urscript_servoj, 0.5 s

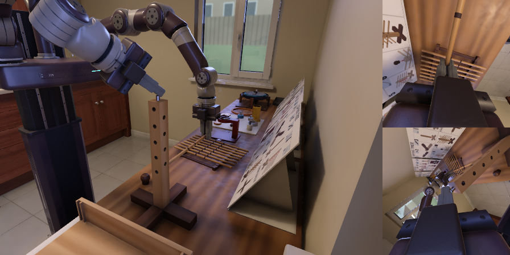R joints 7 53 5 75 -116 -64 159, 595 -76 370, 16 79 -59, -37 -51 -78, 0. L joints 2 77 -4 68 -1 35 -90, 584 212 144, 5 1 -100, -100 -3 -5, 9. Torso joints 888. Base. Camera 921 -453 469, -49 79 -37, 85 53 2
servoj([0.1289, 0.9270, 0.0810, 1.3150, -2.0225, -1.1104, 2.7798]) # right
rq_move(255) # right
servoj([0.0406, 1.3435, -0.0618, 1.1937, -0.0136, 0.6159, -1.5693]) # left
rq_move(231) # left
set_torso([0.888])
set_base([0.000, 0.000, 0.0000])

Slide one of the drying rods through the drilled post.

servoj([0.1246, 0.9337, 0.0826, 1.3132, -2.0298, -1.1024, 2.7854]) # right
rq_move(254) # right
servoj([0.0266, 1.3422, -0.0608, 1.1928, -0.0126, 0.6177, -1.5570]) # left
rq_move(255) # left
